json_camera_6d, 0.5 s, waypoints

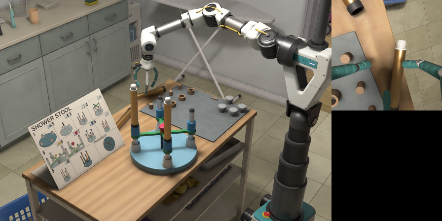R -110 -125 2607, -8 75 66, -8 -66 74, 69, tips 0 -41 200, 36 20 200, -36 21 200. Base. Camera 1383, 0 -84 -54
{"arm": {"position": [-0.110, -0.125, 2.607], "rotation": [-0.994, -0.008, -0.111, -0.078, -0.665, 0.743], "gripper": 0.069, "thumb": [0.000, -0.041, 0.200], "index": [0.036, 0.020, 0.200], "middle": [-0.036, 0.021, 0.200]}, "base": [0.000, 0.000, 0.000]}

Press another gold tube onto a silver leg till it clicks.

{"arm": {"position": [-0.115, -0.153, 2.651], "rotation": [-0.893, 0.245, -0.379, -0.439, -0.661, 0.608], "gripper": 0.070, "thumb": [0.000, -0.041, 0.200], "index": [0.036, 0.020, 0.200], "middle": [-0.036, 0.021, 0.200]}, "base": [0.000, 0.000, 0.000]}
